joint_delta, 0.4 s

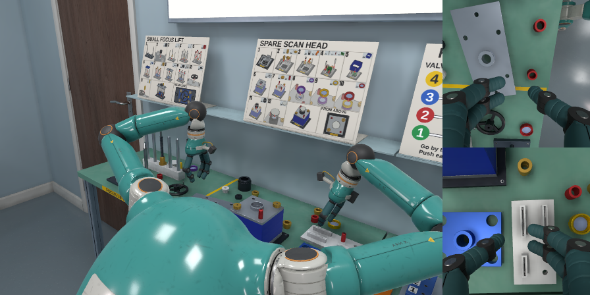R joints 115 71 -55 108 -71 89 -114, 497 -116 102, -1 32 -95, 100 2 0, 28, tips 0 -23 145, 12 22 147, -12 22 146. L joints 124 105 -59 124 -60 105 -126, 380 317 154, -1 0 -100, -100 1 1, 28, tips 0 23 145, 12 -22 146, -12 -22 147. Torso joints 279. Base. Camera -383 -443 651, 72 61 -34, 65 -76 0

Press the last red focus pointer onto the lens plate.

R431564505464457420532501t500499500i500500500m500500500 L499500500500500500499500t500500500i500500500m500500500
